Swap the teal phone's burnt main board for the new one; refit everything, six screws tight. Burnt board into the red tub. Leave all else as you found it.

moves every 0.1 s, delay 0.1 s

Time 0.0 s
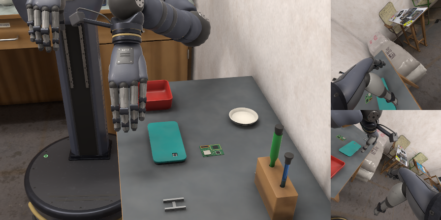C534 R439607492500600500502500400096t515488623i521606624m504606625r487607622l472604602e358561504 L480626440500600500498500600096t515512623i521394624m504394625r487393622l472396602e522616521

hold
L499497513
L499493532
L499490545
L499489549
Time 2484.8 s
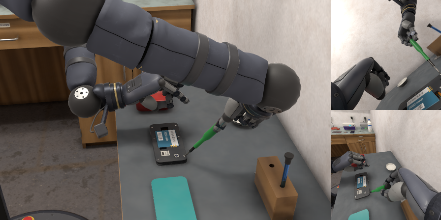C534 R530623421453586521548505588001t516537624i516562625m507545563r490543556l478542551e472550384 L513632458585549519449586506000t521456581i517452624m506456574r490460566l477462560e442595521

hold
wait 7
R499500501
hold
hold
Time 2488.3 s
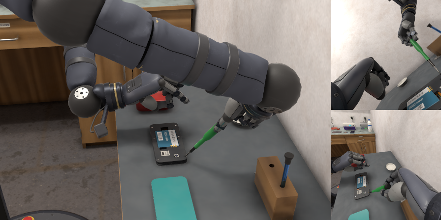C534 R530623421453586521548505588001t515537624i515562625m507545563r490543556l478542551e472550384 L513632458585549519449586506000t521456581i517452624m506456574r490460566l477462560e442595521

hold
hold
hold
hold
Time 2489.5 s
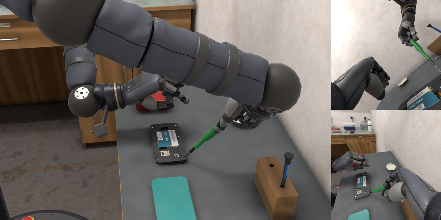C534 R530623421453586521548505588001t515537624i515561625m507545563r490543556l478542551e472550384 L513632458585549519449586506000t521456581i517452624m506456574r490460566l477462560e442595521

hold
hold
hold
hold
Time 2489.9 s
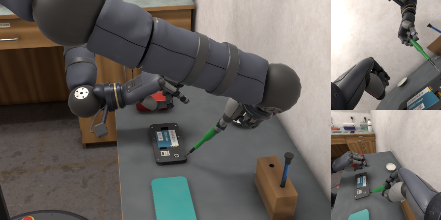C534 R530623421453586521548505588001t515537624i515561625m507545563r490543556l478542551e472550384 L513632458585549519449586506000t521456581i517452624m506456574r490460566l477462560e442595521

hold
hold
hold
hold
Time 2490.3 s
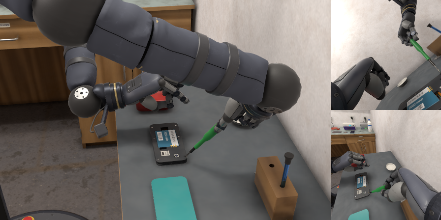C534 R530623421453586521548505588001t515537624i515561625m507545563r490543556l478542551e472550384 L513632458585549519449586506000t521456581i517452624m506456574r490460566l477462560e442595521

hold
hold
hold
hold
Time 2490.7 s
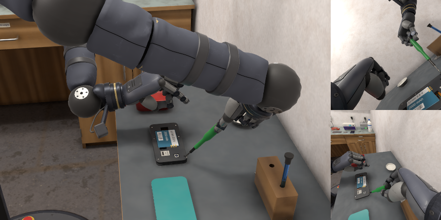C534 R530623421453586521548505588001t515537624i515561625m507545563r490543556l478542551e472550384 L513632458585549519449586506000t521456581i517452624m506456574r490460566l477462560e442595521

hold
hold
hold
hold
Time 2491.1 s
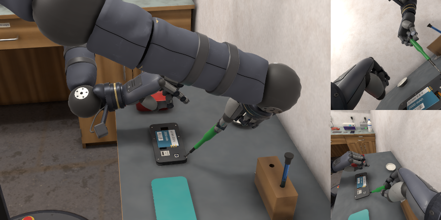C534 R530623421453586521548505588001t515537624i515561625m507545563r490543556l478542551e472550384 L513632458585549519449586506000t521456581i517452624m506456574r490460566l477462560e442595521

hold
hold
hold
hold
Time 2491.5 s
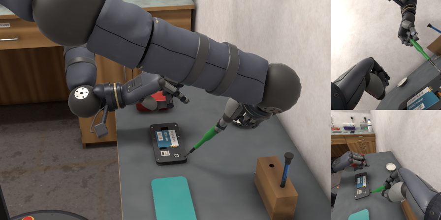C534 R530623421453586521548505588001t515537624i515561625m507545563r490543556l478542551e472550384 L513632458585549519449586506000t521456581i517452624m506456574r490460566l477462560e442595521

Rt502518493
hold
hold
hold
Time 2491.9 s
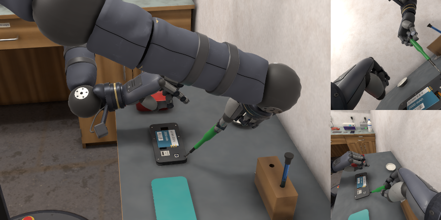C534 R530623421453586521548505588001t515537624i515561625m507545563r490543556l478542551e472550384 L513632458585549519449586506000t521456581i517452624m506456574r490460566l477462560e442595521

R499499501
R498499501
R498499500
R498499500
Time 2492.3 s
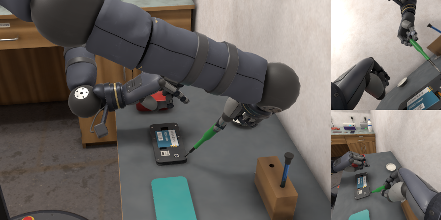C534 R530623421453586521548505588001t515537624i515561625m507545563r490543556l478542551e472550383 L513632458585549519449586506000t521456581i517452624m506456574r490460566l477462560e442595521

hold
R498499501
hold
R499499500
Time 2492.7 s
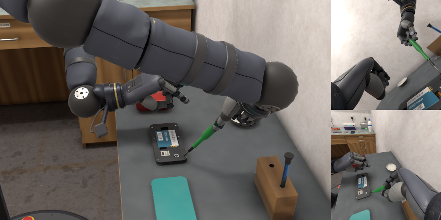C534 R529623422453586521548505588001t515537624i515561625m507545563r490543556l478542551e471550382 L513632458585549519449586506000t521456581i517452624m506456574r490460566l477462560e442595521

hold
R500499500
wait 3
R500498500
R500497500e501496499
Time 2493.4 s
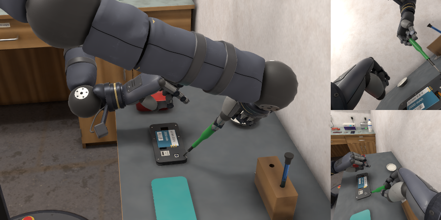C534 R529622422453586521548505588001t515537624i515561625m507545563r490543556l478542551e471550381 L513632458585549519449586506000t521456581i517452624m506456574r490460566l477462560e442595521

R500496500e501494498
R500496500
R500497500
hold
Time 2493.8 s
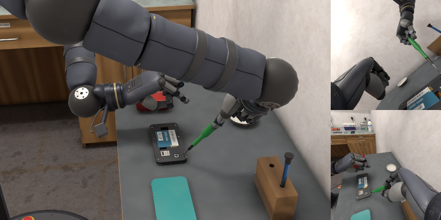C534 R529621422453586521548505588001t515537624i515561625m507545563r490543556l478542551e471548381 L513632458585549519449586506000t521456581i517452624m506456574r490460566l477462560e442594521

hold
R496496501507487493500t503516494i503483494
R493493502513474486500t503514495i503485495
R493493503515468483500t502512496i502487496
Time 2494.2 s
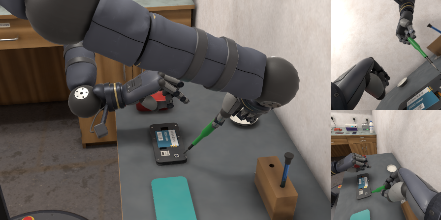C534 R528620422455587521542500591001t515537624i515561625m507545563r490543556l478542551e471548381 L513632458585549519449586506000t521456581i517452624m506456574r490460566l477462560e442594521

R493494502514466483500t501511496i502488496
R492494503512465484500t501511497i501489496
R492494503511465484500t501510497
R492495503510464485500
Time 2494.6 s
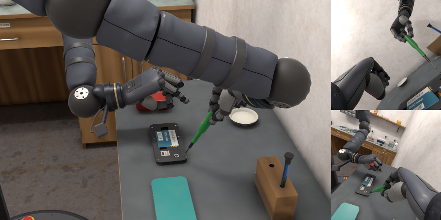C534 R526618423468593520491476597002t516536624i516562625m507545563r490543556l478542551e476550391 L513632458585549519449586506000t521456581i517452624m506456574r490460566l477462560e442594521

R492495503509464485500t501510497i502491497
R491494504507463486500
R490496503505463487500
R490497504504463487500e502488488
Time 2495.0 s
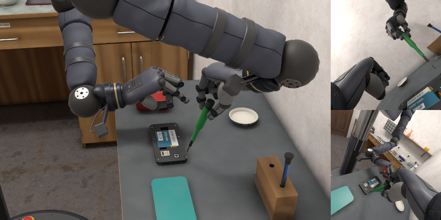C534 R523616424479596519438472573002t516536624i516561625m507545563r490543556l478542551e480548402 L513632458585549519449586506000t521456581i517452624m506456574r490460566l477462560e442594521

R489498504503462487500e502486484
R488499505502462488500e502487486
R488499506501462489500e501488489
R488499507499462490500e501488492
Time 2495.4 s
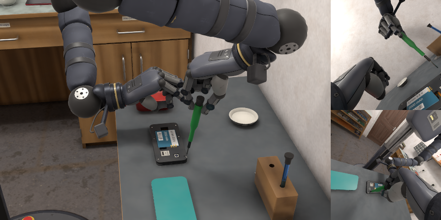C534 R518615426490599513403488520002t516536624i516561625m507545563r490543556l478542551e480542395 L513632458585549519449586506000t521456581i517452624m506456574r490460566l477462560e442594521

R488499507498465491500e502488494
R492500504498478494500
hold
hold
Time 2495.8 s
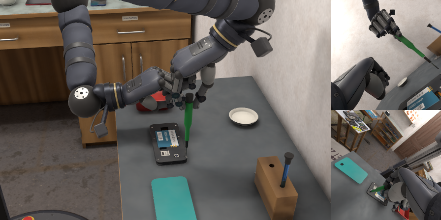C534 R515615428497600508402499479002t516536624i516561625m507545563r490543556l478542551e481538393 L513632458585549519449586506000t521456581i517452624m506456574r490460566l477462560e442594521

hold
hold
hold
hold
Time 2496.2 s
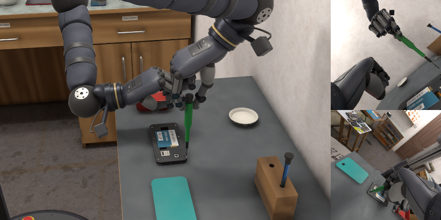C534 R515615428497600508402498479002t516536624i516561625m507545563r490543556l478542551e481538393 L513632458585549519449586506000t521456581i517452624m506456574r490460566l477462560e442594521

hold
hold
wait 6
Ri500492498
hold
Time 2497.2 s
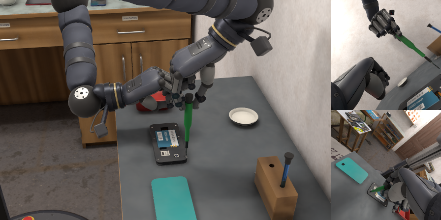C534 R515615428497600508402498480002t516536624i516561625m507545563r490543556l478542551e481538393 L513632458585549519449586506000t521456581i517452624m506456574r490460566l477462560e442594521

hold
hold
R501500499
R502502499
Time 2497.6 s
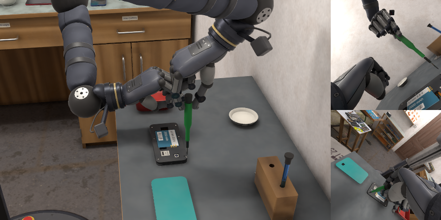C534 R515615428497600508402498480002t516537624i515562625m507545563r490543556l478542551e481538393 L513632458585549519449586506000t521456581i517452624m506456574r490460566l477462560e442594521

R502503499
R500503500
R500502500
R500502500
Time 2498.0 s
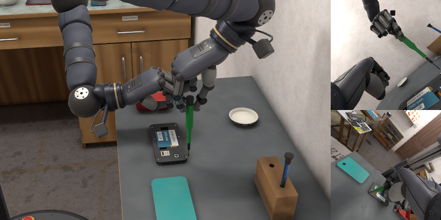C534 R515616427497600508402498480002t516537624i515562625m507545563r490543556l478542551e481539394 L513632458585549519449586506000t521456581i517452624m506456574r490460566l477462560e442594521

hold
Rt500509497i501490497
hold
hold
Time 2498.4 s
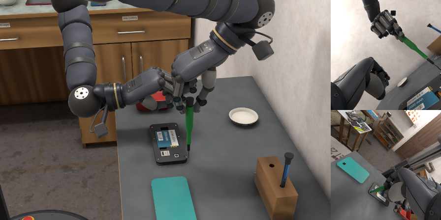C534 R515617427497600508402498480002t516537624i515562625m507545563r490543556l478542551e481539394 L513632458585549519449586506000t521456581i517452624m506456574r490460566l477462560e442594521

hold
R499500501
R498501501
hold
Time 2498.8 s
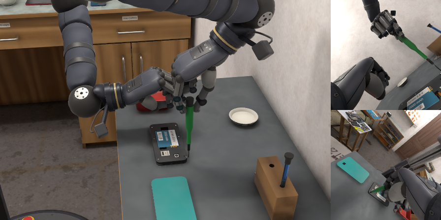C534 R515617427497600508402498479002t515537624i515562625m507545563r490543556l478542551e481539394 L513632458585549519449586506000t521456581i517452624m506456574r490460566l477462560e442594521

hold
hold
hold
hold
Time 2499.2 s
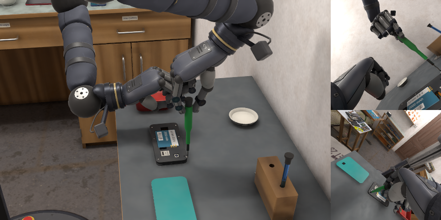C534 R515617428497600508402498480002t515537624i515562625m507545563r490543556l478542551e481540394 L513632458585549519449586506000t521456581i517452624m506456574r490460566l477462560e442594521

hold
hold
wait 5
R499499500
R499498500
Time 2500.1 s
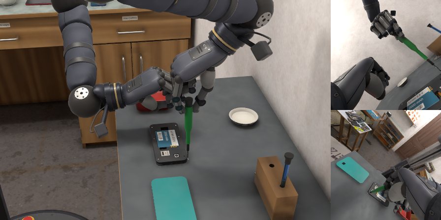C534 R515617428497600508402498480002t515537624i515562625m507545563r490543556l478542551e481539394 L513632458585549519449586506000t521456581i517452624m506456574r490460566l477462560e442594521

R500497500
R500497500
R500497501
R499498501
